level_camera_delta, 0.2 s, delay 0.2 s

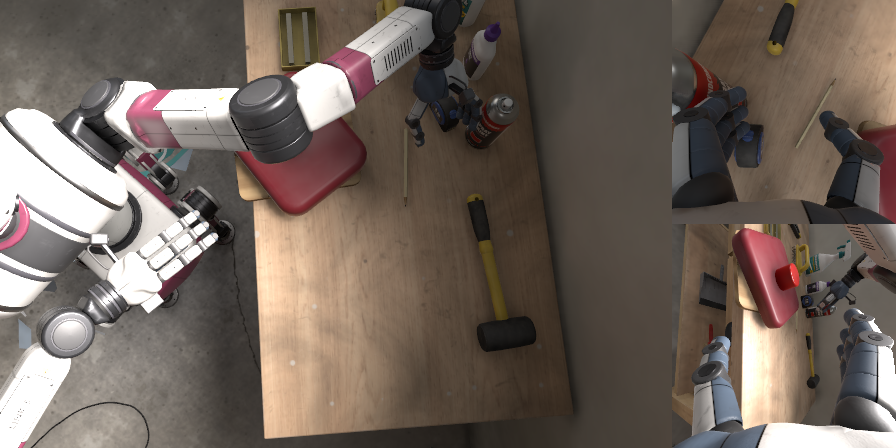R -249 832 107, 64 41 65, 47 -88 8, 126, tips 0 -75 145, 23 74 147, 0 74 147, -23 74 147. L 213 897 332, 24 82 -52, -90 0 -43, 84, tips 0 52 145, 23 -50 147, 0 -50 147, -23 -50 146. Camera 1009, 0 99 16, 100 0 0

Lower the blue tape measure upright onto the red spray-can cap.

R500500500500500500500t500500501i500500500m500500500r500500500 L497500520500500500488t500493500i500505500m500505500r500505500
